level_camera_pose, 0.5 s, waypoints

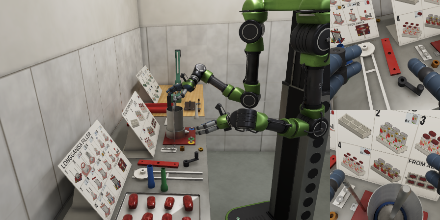R 17 490 1512, -86 47 -19, -27 -11 96, 102, tips 0 -60 145, 12 58 147, -12 59 146. L 137 518 1110, -85 38 35, 43 13 89, 57, tips 0 38 145, 12 -37 147, -12 -37 147. Base. Camera 1567, -2 36 93, 100 5 0
R504622628414547481473489596102t500500500i500500500m500500500 L534629528415538535543513589057t500500500i500500500m500500500 B500500500

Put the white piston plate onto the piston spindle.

R478623599415548477469490594102m500501500 L534629528415538535543513589058t500501500
